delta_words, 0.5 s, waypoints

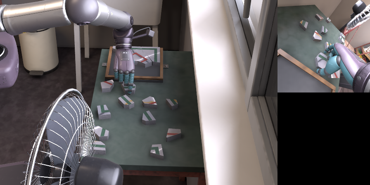R -28 1027 1407, 0 100 -1, 8 -1 -100, 47, tips 15 4 125, 14 89 125, 7 43 74, -10 40 66, -21 39 59. Base. Camera 1052, 1 60 80, 100 -1 0

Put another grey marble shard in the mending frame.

R down 1 close 26t501507500i501493500m500500500r500500500l500500500 B500500500
